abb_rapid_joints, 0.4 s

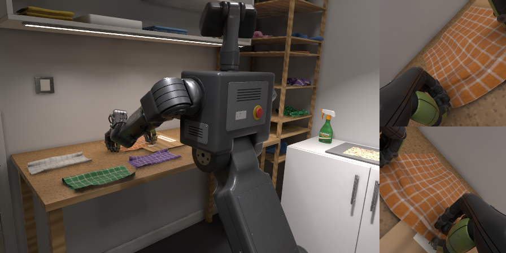R joints 56 9 -36 52 31 -61 7, 687 -119 26, 0 1 -100, 96 26 1, 15, tips 15 20 124, 21 49 125, 4 51 125, -13 47 121, -28 49 109. L joints 57 3 -39 46 22 -58 17, 690 73 13, 2 0 -100, -98 18 -1, 0, tips 16 -36 121, 20 -49 123, 4 -46 123, -13 -48 122, -27 -50 109. Torso joints 461. Base. Camera -583 695 453, 73 -64 -22, -66 -75 3
T_ROB_R: MoveAbsJ [56.0,9.2,-36.2,51.6,30.8,-60.7,6.8], vmax, fine, tool0;
T_ROB_R: g_MoveTo 14.9;
T_ROB_R: Set_thumb [15.0,19.9,124.1];
T_ROB_R: Set_index [21.4,48.8,124.8];
T_ROB_R: Set_middle [4.2,50.8,125.0];
T_ROB_R: Set_ring [-13.0,47.4,121.2];
T_ROB_R: Set_little [-28.0,48.8,109.2];
T_ROB_L: MoveAbsJ [56.9,2.6,-38.9,46.5,22.3,-58.4,17.4], vmax, fine, tool0;
T_ROB_L: g_MoveTo 0.0;
T_ROB_L: Set_thumb [15.9,-36.3,121.4];
T_ROB_L: Set_index [20.0,-48.7,123.1];
T_ROB_L: Set_middle [4.3,-46.4,123.3];
T_ROB_L: Set_ring [-12.6,-47.9,121.9];
T_ROB_L: Set_little [-27.5,-50.1,109.2];
Set_torso [461.3];
Set_base [0.0,0.0,0.0];

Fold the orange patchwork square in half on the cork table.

T_ROB_R: MoveAbsJ [55.6,9.2,-36.3,51.3,30.8,-60.3,6.7], vmax, fine, tool0;
T_ROB_R: g_MoveTo 0.0;
T_ROB_R: Set_thumb [17.0,52.0,116.1];
T_ROB_R: Set_index [19.6,36.1,119.5];
T_ROB_R: Set_middle [4.2,43.3,121.9];
T_ROB_R: Set_ring [-12.9,47.2,121.1];
T_ROB_R: Set_little [-27.9,48.6,109.2];
T_ROB_L: MoveAbsJ [56.8,2.5,-38.9,45.8,22.2,-57.9,17.3], vmax, fine, tool0;
T_ROB_L: Set_thumb [18.3,-62.6,110.6];
T_ROB_L: Set_index [19.0,-32.5,117.3];
T_ROB_L: Set_middle [4.6,-37.7,120.1];
T_ROB_L: Set_ring [-12.6,-47.1,121.9];
T_ROB_L: Set_little [-27.1,-48.7,109.1];
Set_base [0.0,0.1,0.0];
